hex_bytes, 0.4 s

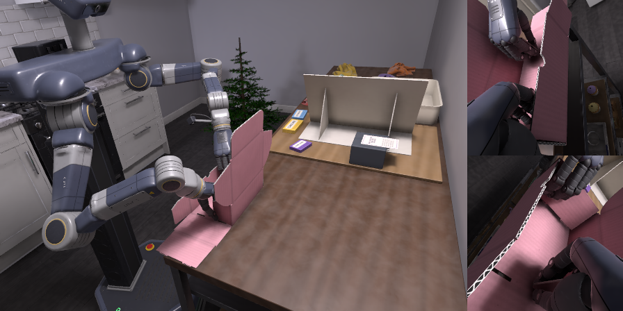R -92 568 661, 18 98 -9, 56 -2 83, 0, tips 16 38 124, 21 50 125, 4 51 123, -13 50 121, -27 51 109. L -72 544 866, 10 99 4, -3 -4 100, 56, tips 15 -11 125, 21 -82 125, 4 -82 125, -13 -83 122, -28 -85 109. Base. Camera 587, -4 49 87, 100 8 0

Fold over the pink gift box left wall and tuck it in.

7FD803803800800800FFF8008008008008008008008008008008008008008008006FC7D18768137E0AAE6A4800800800800800800800800800800800800800800800800800800
